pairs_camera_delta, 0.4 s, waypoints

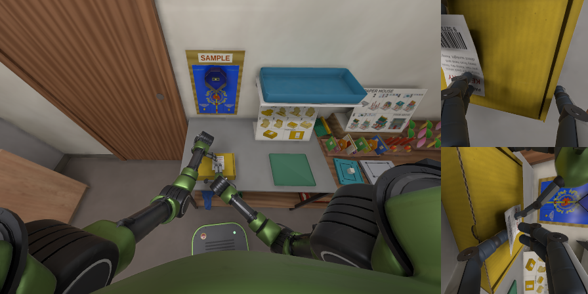R -13 132 907, -6 -49 87, -4 -87 -49, 14, tips 0 -17 145, 12 14 146, -12 14 146. L -104 86 981, 21 52 83, -98 12 17, 126, tips 0 75 145, 12 -76 146, -12 -76 146. Base. Head -6 57. Camera 1725, 0 -54 -84

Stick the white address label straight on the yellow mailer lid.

R: position x=+0 y=+0 z=+1 grip=+3 thumb thumb_x=+0 thumb_y=-3 thumb_z=+1 index index_x=+0 index_y=+1 index_z=+0 middle middle_x=+0 middle_y=+0 middle_z=+0 | L: position x=+0 y=+4 z=+4 rotation rx=-0.4 ry=-1.7 rz=+0.8 grip=-8 thumb thumb_x=+0 thumb_y=+0 thumb_z=+0 index index_x=+0 index_y=+6 index_z=+2 middle middle_x=+0 middle_y=+6 middle_z=+3 | base forward=+0 left=+0 turn_left=+0.0 | head pan=+0.2 tilt=+0.0
